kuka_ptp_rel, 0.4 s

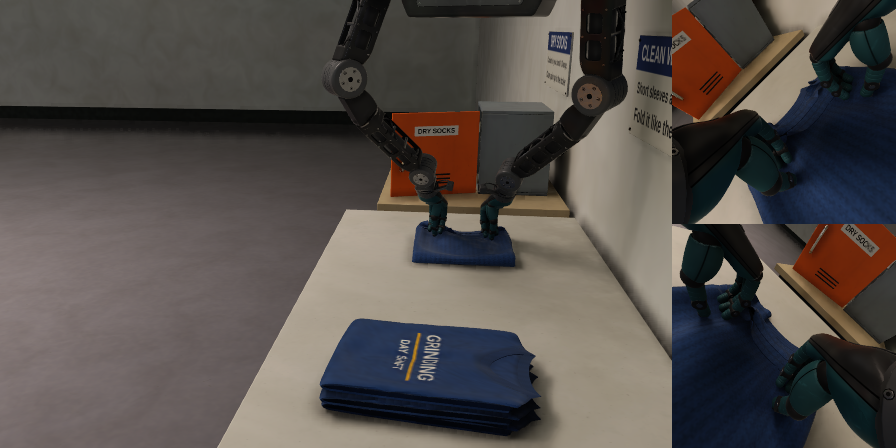R joints 8 9 -73 56 -23 -24 55, 280 29 830, -3 -3 -100, 78 63 -5, 14, tips 15 32 124, 21 61 126, 4 61 125, -13 62 121. L joints -22 19 -37 76 -48 -30 82, 227 174 834, -5 0 -100, -100 -4 5, 14, tips 15 -32 125, 21 -61 126, 4 -61 126, -13 -62 122. Torso joints 721. Base. Camera -1634 -548 1419, 83 48 -27, 50 -87 0

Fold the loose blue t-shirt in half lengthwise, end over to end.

R: PTP_REL {A1 -0.16, A2 -0.11, A3 0.25, A4 -0.33, A5 -0.54, A6 0.49, A7 0.33}
R: GRIP(13.9)
L: PTP_REL {A1 -0.47, A2 -0.70, A3 0.78, A4 -0.70, A5 -2.78, A6 0.73, A7 2.25}
